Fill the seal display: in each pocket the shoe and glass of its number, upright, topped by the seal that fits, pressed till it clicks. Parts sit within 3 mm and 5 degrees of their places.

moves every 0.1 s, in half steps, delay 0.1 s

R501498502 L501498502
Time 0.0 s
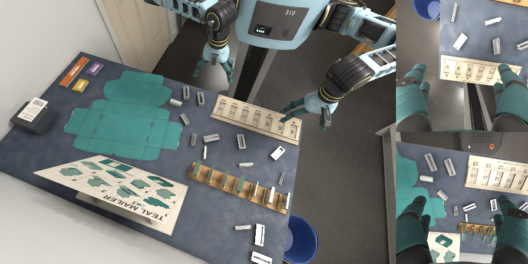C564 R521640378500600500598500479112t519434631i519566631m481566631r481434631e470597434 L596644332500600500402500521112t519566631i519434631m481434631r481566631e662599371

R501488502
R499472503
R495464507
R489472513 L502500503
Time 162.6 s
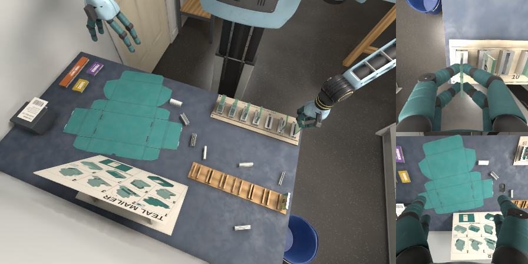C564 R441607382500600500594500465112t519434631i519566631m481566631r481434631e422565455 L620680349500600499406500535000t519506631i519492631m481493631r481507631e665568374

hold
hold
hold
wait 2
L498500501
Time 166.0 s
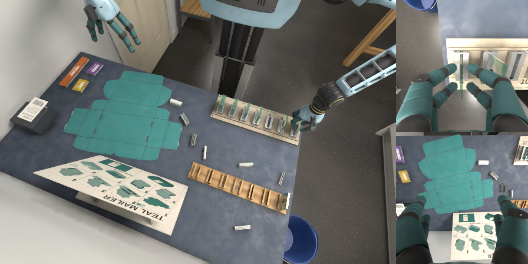C564 R441607382500600500594500465112t519434631i519566631m481566631r481434631e422565455 L620689350500600500407500536016t519516631i519484631m481485631r481516631e662572367

L499454494t500504500i500496500m500496500r500504500
L494450481
L484460456501500502500t500503500i500497500
L474476427
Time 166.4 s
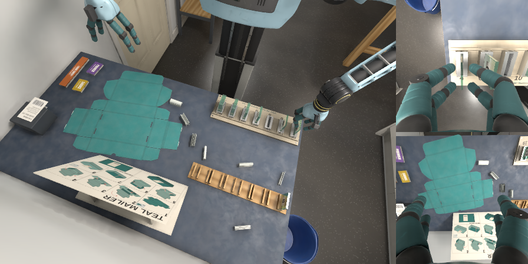C564 R441607382500600500594500465112t519434631i519566631m481566631r481434631e422565455 L619681348500600500407500536022t519519631i519481631m481482631r481519631e664570372

L464488401
L457494384
L453494375
L452492373
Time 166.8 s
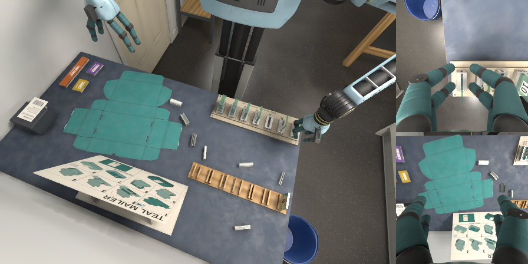C564 R441607382500600500594500465112t519434631i519566631m481566631r481434631e422565455 L613679331500600501407499536023t519520631i519481631m481481631r481520631e661572365

L453492375497498499500
L453492377
L452492376e433520423
L453492375e428516426
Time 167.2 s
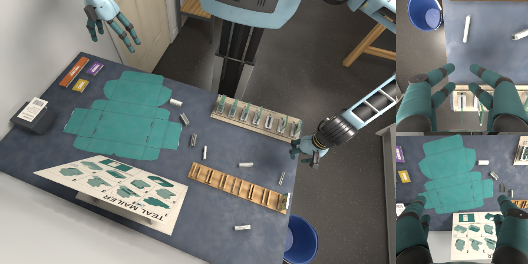C564 R441607382500600500594500465112t519434631i519566631m481566631r481434631e422565455 L604678306500600501406500535023t519520631i519481631m481481631r481520631e649578348

L455492374
L455494374
L454494379
L459496388
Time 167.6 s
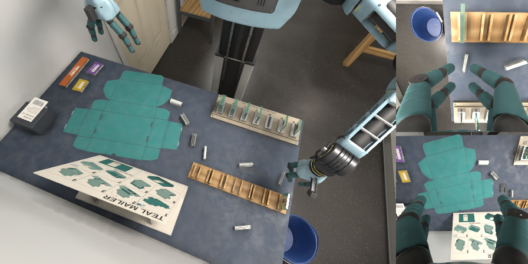C564 R441607382500600500594500465112t519434631i519566631m481566631r481434631e422565455 L597677287500600501406499535023t519520631i519481631m481481631r481520631e639581339

L466502409497498499500
L477514435
L488518463
hold
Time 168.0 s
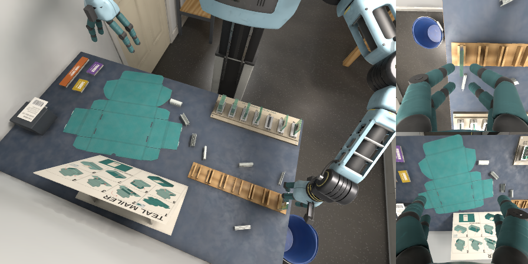C564 R440607382500600500594500465112t519434631i519566631m481566631r481434631e422565455 L590679271500600501406499534023t519520631i519481631m481481631r481520631e621587331

hold
hold
hold
L501500502
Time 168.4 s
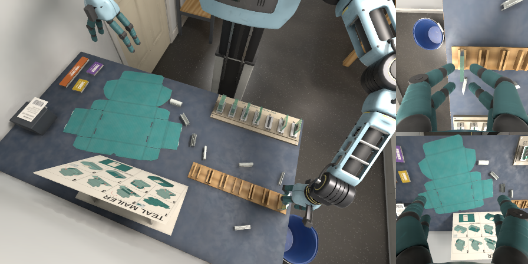C564 R441607382500600500594500465112t519434631i519566631m481566631r481434631e422565455 L590679270500600500406500534023t519520631i519481631m481481631r481520631e620587331

L500506500
L500518500500502500500
L501532502
L502544503
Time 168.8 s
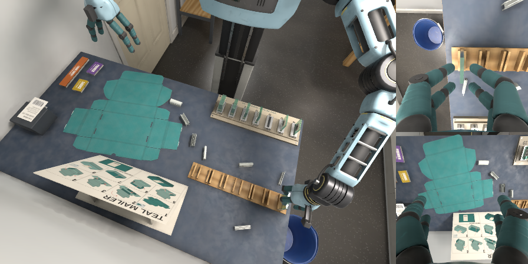C564 R440607382500600500594500465112t519434631i519566631m481566631r481434631e422565455 L590681270500600500406500535023t519520631i519481631m481481631r481520631e619588331

L502546503
L502540503
L501528502
hold
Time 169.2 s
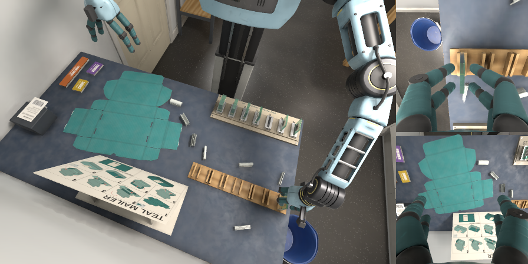C564 R441607382500600500594500465112t519434631i519566631m481566631r481434631e422565455 L590689270500600501406500535023t519520631i519481631m481481631r481520631e614593331

hold
hold
Lt500495500i500506500m500506500r500496500
hold
Lt500495500i500506500m500506500r500496500
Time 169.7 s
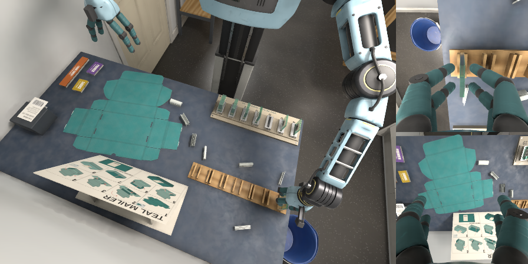C564 R441607382500600500594500465112t519434631i519566631m481566631r481434631e422565455 L590690270500600500406500535021t519519631i519482631m481482631r481519631e613594331

Lt500495500i500506500m500506500r500496500
Lt500495500i500506500m500506500r500496500
Lt500495500i500506500m500506500r500496500
Li500506500m500506500r500496500
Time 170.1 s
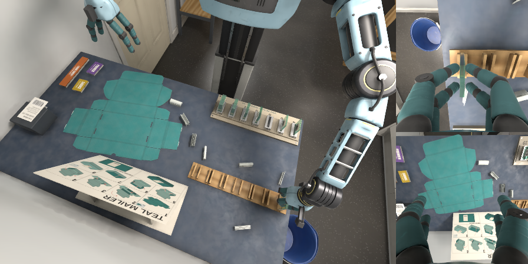C564 R440607382500600500594500465112t519434631i519566631m481566631r481434631e422565455 L590690270500600500406500535007t519512631i519489631m481489631r481514631e613594331

Lt500500499i500501499m500501499r500496500
Lt500495498i500507497m500507497r500495498
Lt500488495i500518491m500517491r500485493
Lt500481491i500527484m500527484r500476486
Lt500480490i500529482m500529482r500474485
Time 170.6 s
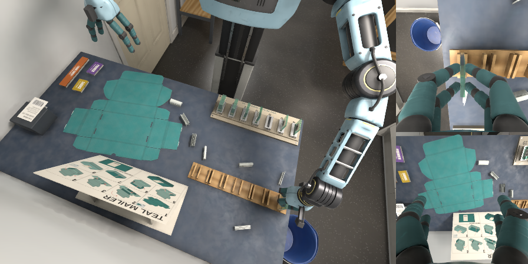C564 R440607382500600500594500465112t519434631i519566631m481566631r481434631e422565455 L590690270500600500406500535003t519510631i519491631m481492631r481511631e613594331

L501486502t500481490
L501466502
L501450506
L502442515
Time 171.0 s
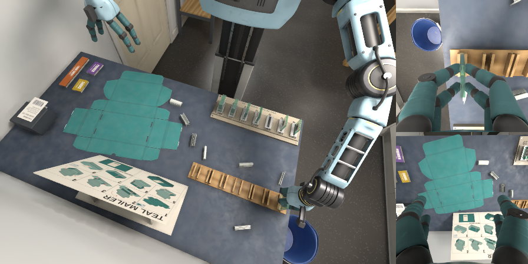C564 R441607382500600500594500465112t519434631i519566631m481566631r481434631e422565455 L590687270500600500406500535001t519510631i519492631m481492631r481510630e614593331

L503450537
L503466565
L504482595
L503492618
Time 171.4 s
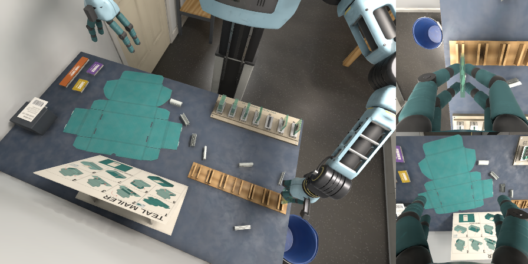C564 R440607382500600500594500465112t519434631i519566631m481566631r481434631e422565455 L590680277500600499406501535001t519510631i519492631m481493631r481510630e625586332

L504496631e575472538
L504496636e570474541
L504496636e560480540
L502498637e553486541
